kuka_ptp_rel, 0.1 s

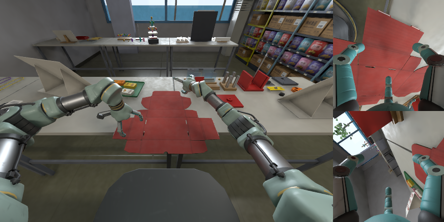R joints 66 17 -54 58 -158 35 77, 843 -116 114, 91 29 -31, -41 78 -47, 119, tips 0 -68 147, 58 34 147, -59 34 147. L joints 81 45 -78 113 -140 111 80, 503 204 54, 20 -3 -98, 64 76 10, 118, tips 0 67 147, 58 -33 147, -58 -33 147. Torso joints 245. Base. Head 0 42. Camera 110 2 507, 73 0 -68, 0 -100 0

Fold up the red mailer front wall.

R: PTP_REL {A1 -1.23, A2 3.18, A3 -0.90, A4 6.39, A5 0.14, A6 2.16, A7 1.29}
R: GRIP(102.8)
R: SET_thumb({thumb_x 0.0, thumb_y 1.0, thumb_z -0.1})
R: SET_index({index_x -3.4, index_y -1.9, index_z -0.1})
R: SET_middle({middle_x 3.1, middle_y -2.0, middle_z -0.1})
L: PTP_REL {A1 0.42, A2 -1.36, A3 -0.72, A4 -0.75, A5 0.05, A6 0.06, A7 -1.34}
L: GRIP(101.5)
L: SET_thumb({thumb_x 0.0, thumb_y -1.9, thumb_z -0.1})
L: SET_index({index_x -3.5, index_y 2.1, index_z -0.1})
L: SET_middle({middle_x 4.6, middle_y 1.9, middle_z -0.1})
